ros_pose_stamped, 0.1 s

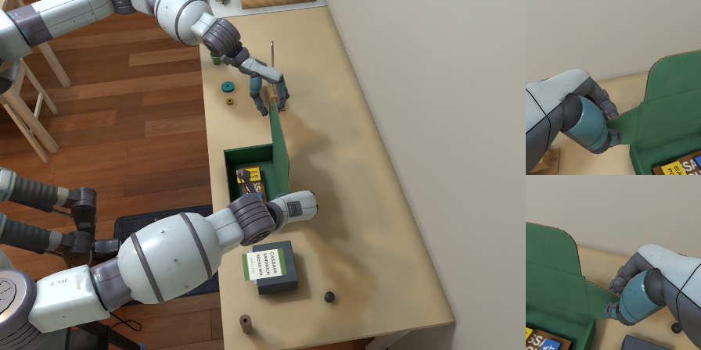R 915 -345 199, 0 44 -90, 100 0 0, 8, tips 22 45 153, 30 72 155, 6 73 155. L 914 -3 203, 0 -45 -89, -100 0 0, 14, tips 22 -42 153, 30 -76 154, 6 -78 154. Base. Camera 793 -811 1079, 6 55 -84, 99 -15 -3
right_pose: {position: {x: 0.9154, y: -0.3445, z: 0.1991}, orientation: {x: -0.689, y: -0.688, z: -0.160, w: 0.163}}
right_gripper: {position: 0.0077}
right_thumb: {thumb_x: 0.0217, thumb_y: 0.0445, thumb_z: 0.1534}
right_index: {index_x: 0.0296, index_y: 0.0723, index_z: 0.1547}
right_middle: {middle_x: 0.0060, middle_y: 0.0730, middle_z: 0.1545}
left_pose: {position: {x: 0.9142, y: -0.0025, z: 0.2025}, orientation: {x: 0.689, y: -0.686, z: 0.165, w: 0.165}}
left_gripper: {position: 0.0143}
left_thumb: {thumb_x: 0.0215, thumb_y: -0.0419, thumb_z: 0.1527}
left_index: {index_x: 0.0299, index_y: -0.0757, index_z: 0.1543}
left_middle: {middle_x: 0.0059, middle_y: -0.0776, middle_z: 0.1540}
base: {forward: 0.0000, left: 0.0000, turn_left: 0.000}

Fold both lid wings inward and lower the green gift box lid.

right_pose: {position: {x: 0.9153, y: -0.3443, z: 0.1992}, orientation: {x: -0.689, y: -0.688, z: -0.160, w: 0.163}}
right_gripper: {position: 0.0000}
right_thumb: {thumb_x: 0.0216, thumb_y: 0.0496, thumb_z: 0.1534}
right_index: {index_x: 0.0296, index_y: 0.0668, index_z: 0.1547}
right_middle: {middle_x: 0.0060, middle_y: 0.0679, middle_z: 0.1545}
left_pose: {position: {x: 0.9140, y: -0.0019, z: 0.2025}, orientation: {x: 0.689, y: -0.686, z: 0.165, w: 0.164}}
left_gripper: {position: 0.0139}
left_thumb: {thumb_x: 0.0215, thumb_y: -0.0421, thumb_z: 0.1531}
left_index: {index_x: 0.0299, index_y: -0.0745, index_z: 0.1552}
left_middle: {middle_x: 0.0058, middle_y: -0.0760, middle_z: 0.1550}
base: {forward: 0.0000, left: 0.0001, turn_left: 0.000}
